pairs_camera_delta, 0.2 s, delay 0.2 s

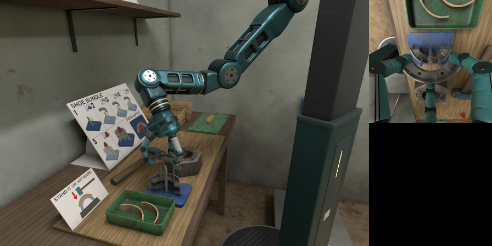R -58 113 738, 2 93 37, -67 -26 70, 66, tips 0 -46 152, 40 23 153, -28 16 157. Base. Camera 501, -2 -94 -35

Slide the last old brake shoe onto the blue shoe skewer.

position x=+0 y=+5 z=+1 rotation rx=+0.6 ry=+0.7 rz=-0.7 grip=-15 thumb thumb_x=+0 thumb_y=+4 thumb_z=-1 index index_x=-4 index_y=-3 index_z=-1 middle middle_x=+13 middle_y=-7 middle_z=-4 | base forward=+0 left=+0 turn_left=+0.0
